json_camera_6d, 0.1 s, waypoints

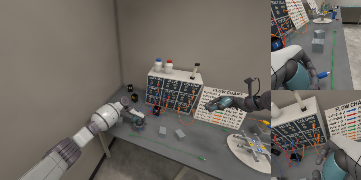R 386 102 549, -74 46 50, 51 -10 85, 6, tips 24 39 133, 26 77 135, 9 54 93. L 34 306 791, 6 99 12, -99 7 -15, 0, tips 26 -48 133, 28 -64 135, 9 -54 82. Base. Camera 1537, 0 -82 -58
{"right": {"position": [0.386, 0.102, 0.549], "rotation": [-0.441, -0.884, 0.159, 0.513, -0.102, 0.852], "gripper": 0.006, "thumb": [0.024, 0.039, 0.133], "index": [0.026, 0.077, 0.135], "middle": [0.009, 0.054, 0.093]}, "left": {"position": [0.034, 0.306, 0.791], "rotation": [0.153, 0.111, -0.982, -0.986, 0.075, -0.146], "gripper": 0.000, "thumb": [0.026, -0.048, 0.133], "index": [0.028, -0.064, 0.135], "middle": [0.009, -0.054, 0.082]}, "base": [0.000, 0.000, 0.000]}

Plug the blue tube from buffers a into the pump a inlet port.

{"right": {"position": [0.386, 0.102, 0.550], "rotation": [-0.434, -0.886, 0.164, 0.518, -0.097, 0.850], "gripper": 0.007, "thumb": [0.024, 0.039, 0.133], "index": [0.026, 0.079, 0.136], "middle": [0.009, 0.054, 0.093]}, "left": {"position": [0.034, 0.293, 0.781], "rotation": [0.151, 0.107, -0.983, -0.987, 0.074, -0.144], "gripper": 0.000, "thumb": [0.026, -0.059, 0.127], "index": [0.030, -0.053, 0.128], "middle": [0.009, -0.054, 0.079]}, "base": [0.000, 0.000, -0.001]}
